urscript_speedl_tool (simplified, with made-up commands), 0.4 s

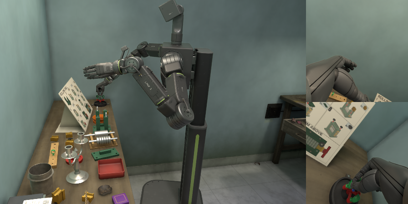R -378 599 1822, -6 100 0, -100 -6 6, 0, tips 13 33 105, 14 44 106, 5 36 63, -9 33 55, -18 32 50. L -250 246 1117, -58 31 75, 79 -1 62, 81, tips 13 10 103, 18 -89 104, 3 -90 105, -11 -90 102, -24 -88 86. Base. Camera 689, 2 33 94, 100 -5 0

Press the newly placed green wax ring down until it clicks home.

right: speedl(in_tool([0.002, -0.002, 0.025, 0.00, 0.00, 0.00]), a=5)
right: rq_move(255)
right: set_thumb([0.002, 0.013, -0.007])
right: set_index([0.004, -0.017, -0.006])
right: set_middle([0.000, 0.000, -0.004])
right: set_ring([0.000, 0.001, -0.005])
right: set_little([0.001, 0.001, -0.002])
left: speedl(in_tool([-0.001, 0.000, -0.002, 0.00, 0.00, 0.00]), a=5)
left: rq_move(0)
left: set_thumb([0.000, 0.000, 0.000])
left: set_index([0.000, 0.000, 0.000])
left: set_middle([0.000, 0.000, 0.000])
left: set_ring([0.000, 0.000, 0.000])
left: set_little([0.000, 0.000, 0.000])
set_base([0.000, 0.000, 0.000])
